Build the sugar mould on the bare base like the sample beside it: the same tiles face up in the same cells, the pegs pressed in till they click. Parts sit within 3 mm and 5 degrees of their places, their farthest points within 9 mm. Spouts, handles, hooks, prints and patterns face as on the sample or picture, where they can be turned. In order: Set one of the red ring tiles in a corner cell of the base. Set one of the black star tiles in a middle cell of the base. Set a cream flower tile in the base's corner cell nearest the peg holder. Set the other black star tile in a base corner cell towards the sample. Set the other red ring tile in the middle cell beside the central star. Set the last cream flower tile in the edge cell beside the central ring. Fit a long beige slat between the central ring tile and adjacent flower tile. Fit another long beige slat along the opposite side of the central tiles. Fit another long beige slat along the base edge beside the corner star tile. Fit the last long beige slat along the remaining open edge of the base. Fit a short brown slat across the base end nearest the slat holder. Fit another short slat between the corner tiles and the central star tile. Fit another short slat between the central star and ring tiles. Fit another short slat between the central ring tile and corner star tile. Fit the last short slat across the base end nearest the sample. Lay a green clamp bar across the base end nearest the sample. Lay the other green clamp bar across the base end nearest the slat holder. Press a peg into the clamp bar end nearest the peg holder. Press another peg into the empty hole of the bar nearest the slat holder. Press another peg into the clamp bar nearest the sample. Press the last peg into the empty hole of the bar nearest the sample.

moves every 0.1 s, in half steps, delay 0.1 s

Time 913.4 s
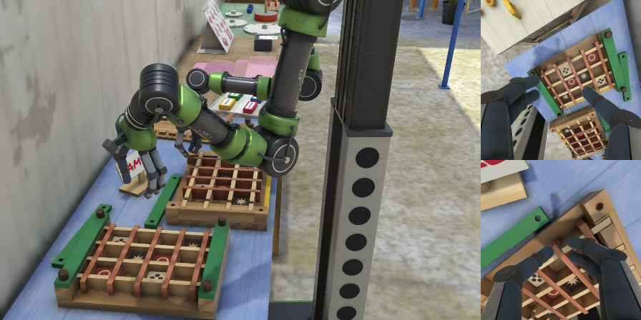C527 R458697650503600503563496578019t500482645i512517646m488518647e553634644 L448637492497600498421499562059t500539646i512462647m488462647e519633524

R507502658502538500500
R530502655502540500500
R552502649500544500500
R572504643500548500500
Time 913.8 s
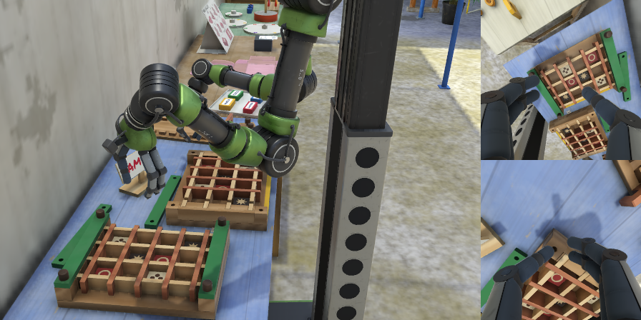C527 R460697678503600502579497561019t500482645i512517646m488518647e545635640 L448637492497600498421499562059t500539646i512462647m488462647e519633524

R578506640502552502500
R578506640502558502500
R572506643502562502500
R565508647502568500500
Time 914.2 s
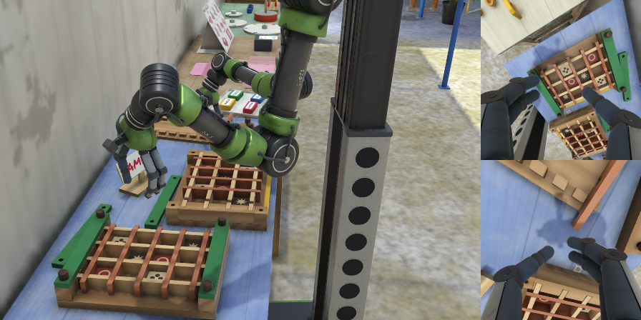C527 R473698702501600500595499532019t500482645i512517646m488518647e541635638 L449637492497600498421499562059t500539646i512462647m488462647e519633524

R555512643500570500500
R547516636502570500500
R535524611502558502500
R524534576502542500500
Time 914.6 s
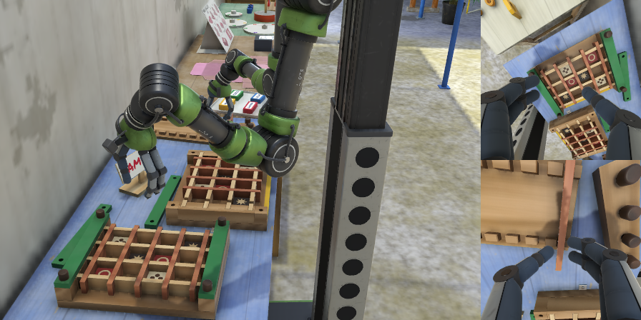C527 R483700727501600499600499490019t500482645i512517646m488518647e534636646 L448637492497600498421499562059t500539646i512462647m488462647e519633524

R512534541502524500500
R507524518
hold
R502502500
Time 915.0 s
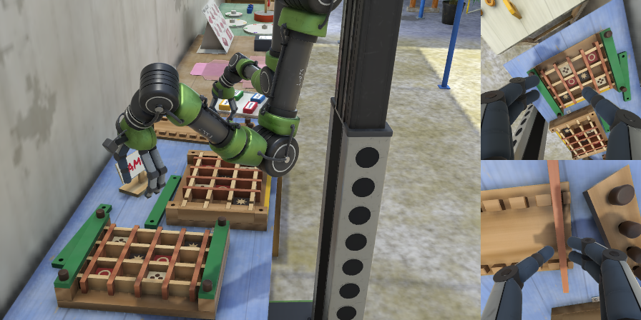C527 R485705735500600499597500476019t500482645i512517646m488518647e532636651 L449637492497600498421499562059t500539646i512462647m488462647e519633524

hold
hold
R502510500
R500520500
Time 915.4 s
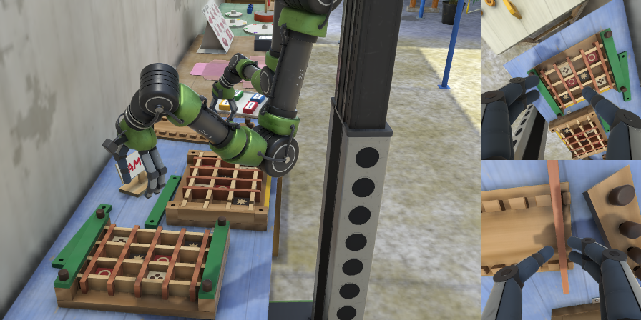C527 R485705735500600500597500476019t500482645i512517646m488518647e532636651 L448637492497600498421499562059t500539646i512462647m488462647e519633524

R500528500
R500528500
R502518500
R502508500
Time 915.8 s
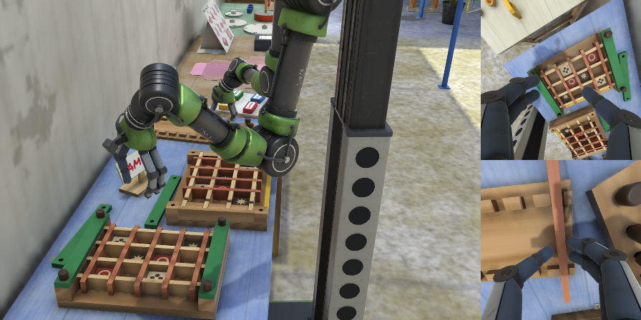C527 R484710735500600500597500476019t500482645i512517646m488518647e532636652 L448637492497600498421499562059t500539646i512462647m488462647e519633524

hold
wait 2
R502500500t500504500i500496500m500495500
R502502500
Ri500496500m500495500
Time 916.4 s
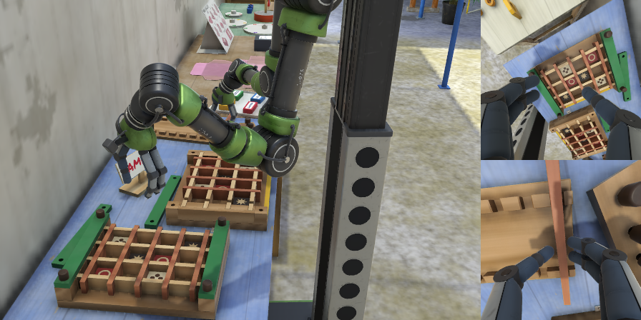C527 R485711735500600500597500476018t500482645i512517646m488517647e532636652 L449637492497600498421499562059t500539646i512462647m488462647e519633524

Rt500504500i500495500m500495500
Rt500502500m500495500
Rt500499500i500499500m500499500
Rt500512495i500491496m500490496
R502498500t500524487i500482491m500482490
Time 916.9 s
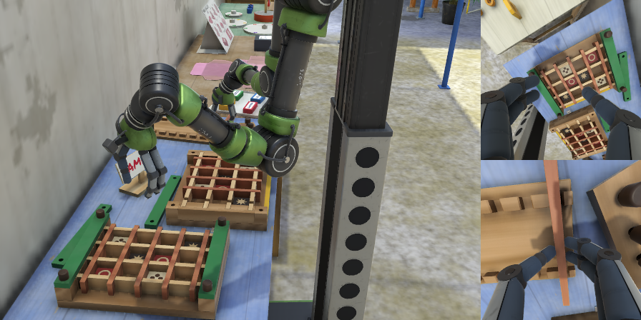C527 R485711735500600500597500476011t500485646i512513647m488512647e532636652 L449637492497600498421499562059t500539646i512462647m488462647e519633524

R500482500t500531481i500476487m500475486
R502462500t500529482
R502446500t500528483m500475487
R501438496i500476488
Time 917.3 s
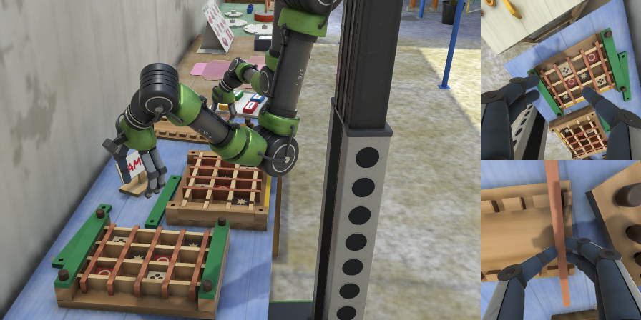C527 R485708735500600500597500476006t500488644i512512646m488511646e532636652 L448637492497600498421499562059t500539646i512462647m488462647e519633524

R499430475500490500500t500527484
R494428450500480500500
R488432414500464498500
R480440386498452498500
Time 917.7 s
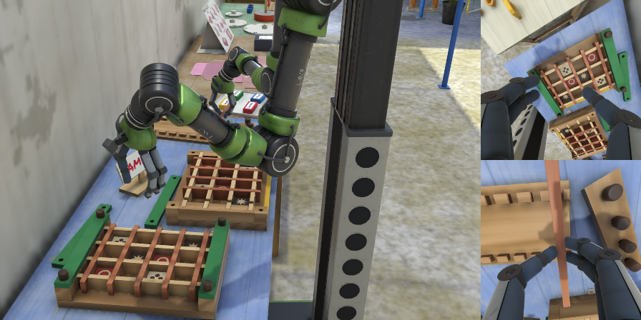C527 R484697731500600500598500481006t500488643i512512646m488511646e533636648 L448637492497600498421499562059t500539646i512462647m488462647e519633524

R464446373498444498500
R446448371498440498500
R429452376498442498500
R420456380498444500500
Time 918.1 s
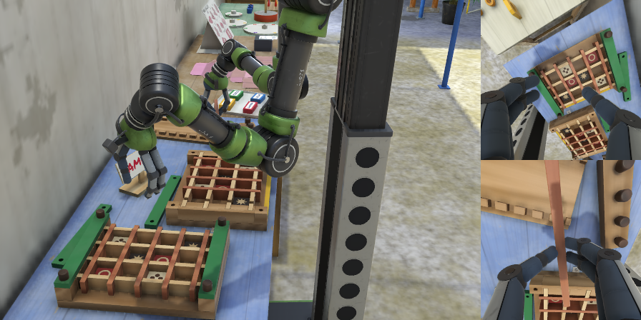C527 R478686710502600501599498513006t500488643i512512646m488511646e539635638 L449637492497600498421499562059t500539646i512462647m488462647e519633524

R421460376498450500500
R426464371498454500500
R437466363498458500500
R451468356498462500500
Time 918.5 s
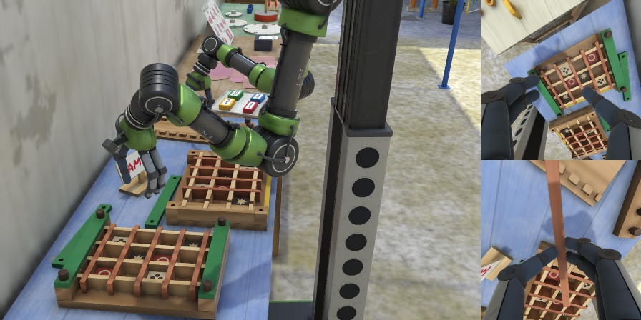C527 R464679689503600502590497543006t500488643i512512646m488511646e543635639 L448637492497600498421499562059t500539646i512462647m488462647e519633524

R468470351500464500500
R481472347500466500500
R496474346498466500500
R506478346498466500500
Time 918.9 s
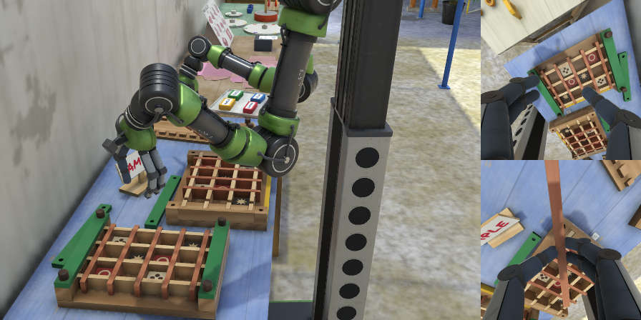C527 R456674663503600504578495562006t500488643i512512646m488511646e548635642 L448637492497600498421499562059t500539646i512462647m488462647e519633524

R518486347498466500500
R528496349498466500500
R542510351498466500500
R551522355498464500500
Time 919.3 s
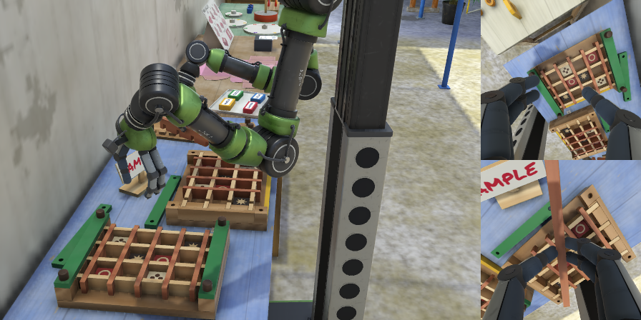C527 R458671636503600505563494577006t500488643i512512646m488511646e552634648 L449637492497600498421499562059t500539646i512462647m488462647e519633524

R562538363498462500500
R571548369498460500500
R579558377498456500500
R584564386498452500500
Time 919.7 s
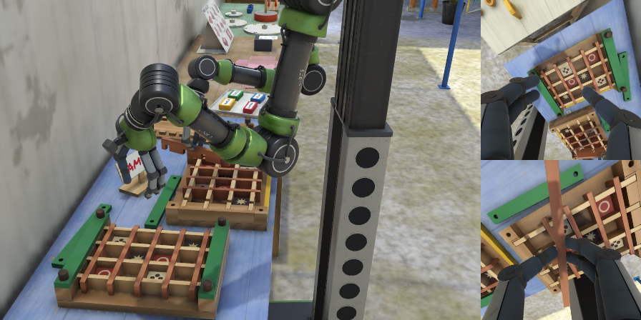C527 R468676611502600506544494589006t500488643i512512646m488511646e554633656 L449637492497600498421499562059t500539646i512462647m488462647e519633524

R580572404500454498500
R570576422500458498500t500526485i500475487m500474486
R549570449498470500500
R530560471498482500500
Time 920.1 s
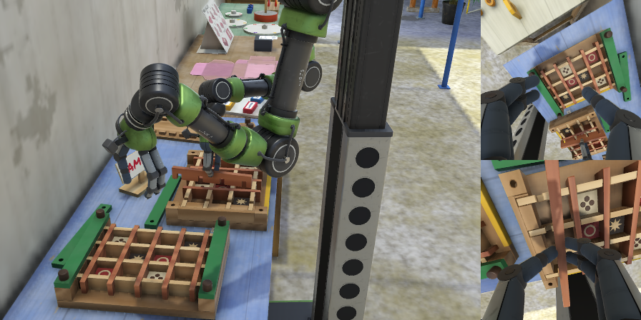C527 R481688593501600508518492598006t500488643i512512646m488511646e550633662 L449637492497600498421499562059t500539646i512462647m488462647e519633524

R514538489498492500500
R507518495498496500500
hold
hold
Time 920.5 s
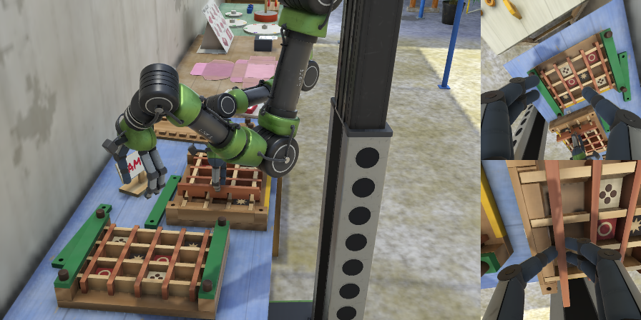C527 R485696589501600507510493599006t500488644i512511646m488511646e549633663 L448637492497600498421499562059t500539646i512462647m488462647e519633524

hold
R502510502
R502522502
R502530502500500502500
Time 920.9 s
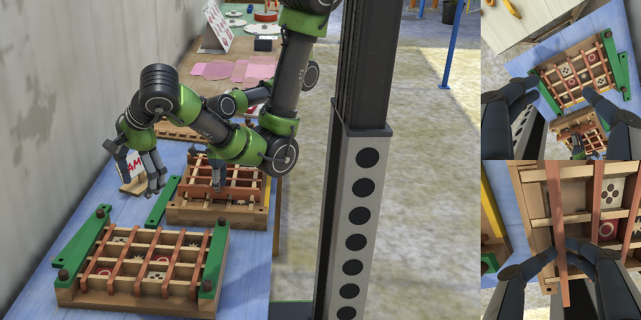C527 R485697589501600507509493599006t500488644i512511646m488511646e549633663 L449637492497600498421499562059t500539646i512462647m488462647e519633524

R502532500
R502528500
R502524500
R502522502
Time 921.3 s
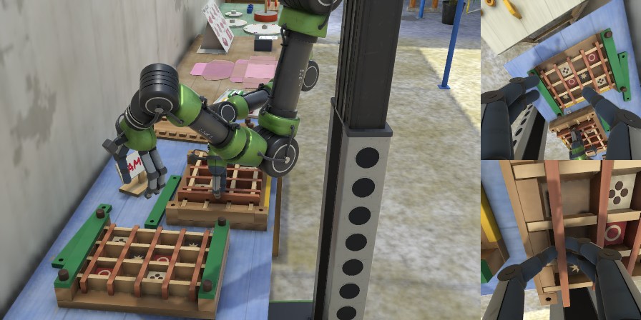C527 R485703589500600507509493599006t500488644i512511646m488511646e549633662 L449637492497600498421499562059t500539646i512462647m488462647e519633524

R502520502
R502514502
hold
hold
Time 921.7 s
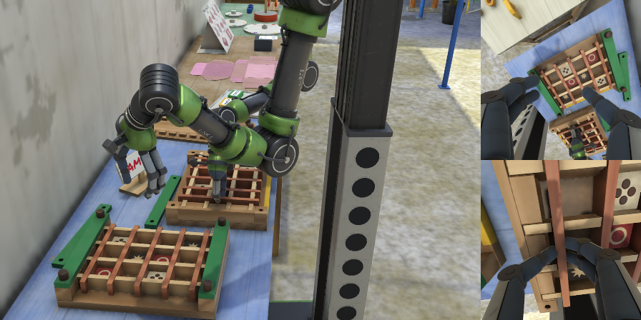C527 R485706589500600507509493599006t500488644i512511646m488511646e548634662 L448637492497600498421499562059t500539646i512462647m488462647e519633524

hold
R502498500t500520490i500481490m500480490
R502496500t500507497i500493497m500493497
Rt500499500i500501500m500501500
Rt500498500i500502500m500502500
Rt500497500i500503500m500503500
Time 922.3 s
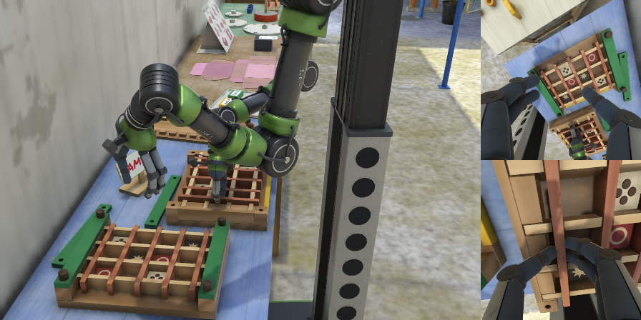C527 R485706589500600507509494599009t500487644i512512646m488512646e548634662 L449637492497600498421499562059t500539646i512462647m488462647e519633524

Rt500498500
hold
hold
hold
R502490500
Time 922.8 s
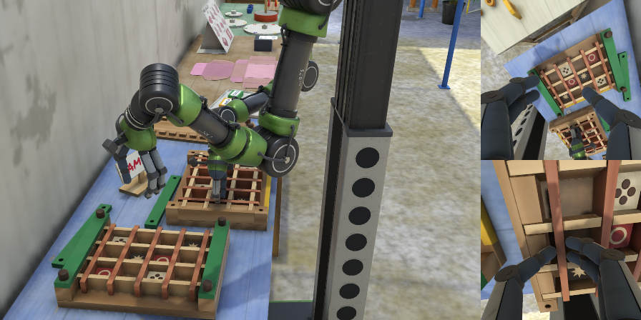C527 R485706589500600507509494599013t500485644i512515646m488515647e548634662 L449637492497600498421499562059t500539646i512462647m488462647e519633524

R502480502t500498500
R502472502t500499500i500501500m500502500
R502474502t500499501i500502500
R502480500t500498501m500502500
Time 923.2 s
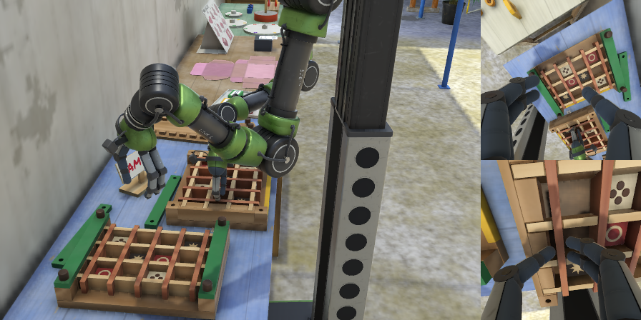C527 R485702589500600506509494599015t500484644i512516646m488516647e549633662 L448637492497600498421499562059t500539646i512462647m488462647e519633524

Rt500498501
hold
Rt500499501
hold
R502496502t500495500i500505500m500505500
R500482502t500487500i500514500m500513500
